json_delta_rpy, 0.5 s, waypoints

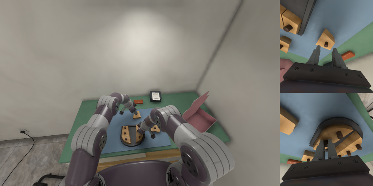R 411 -51 68, 23 25 -94, -75 66 -1, 15. L 584 -21 102, 16 -32 -94, 90 43 0, 40. Base. Camera 25 -9 869, 72 -8 -69, -11 -99 0

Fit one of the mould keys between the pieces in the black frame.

{"right": {"position": {"x": 0.5, "y": -0.4, "z": 10.2}, "rotation": {"roll": 0.1, "pitch": 0.0, "yaw": 0.0}, "grip": 0.42}, "left": {"position": {"x": 6.0, "y": -13.7, "z": -38.6}, "rotation": {"roll": -0.1, "pitch": 0.5, "yaw": -0.1}}, "base": {"forward": -0.1, "left": -0.1, "turn_left": 0.0}}
